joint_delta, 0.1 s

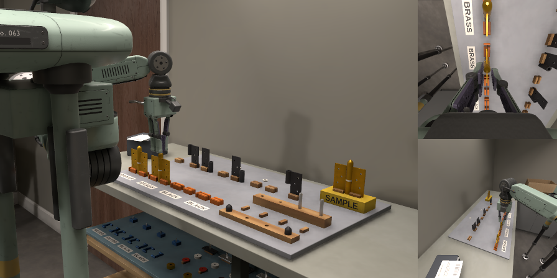R joints -87 107 69 116 65 100 61, 585 160 129, 1 0 -100, 99 -10 1, 16. Torso joints 618. Base. Camera -294 -798 425, 74 64 -21, 66 -75 2

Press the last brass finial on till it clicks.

R500501499499499501501484
